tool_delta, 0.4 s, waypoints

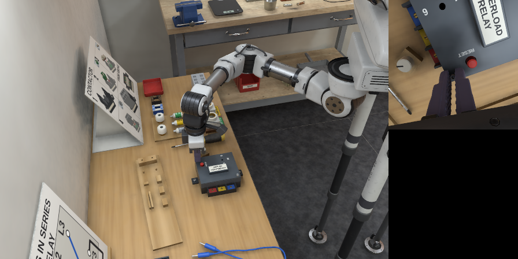R -38 859 823, 0 100 0, 2 0 -100, 8. Base. Camera 926, -4 67 74, 100 6 0

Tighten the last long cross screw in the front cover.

R500499500500500610493 B500500500
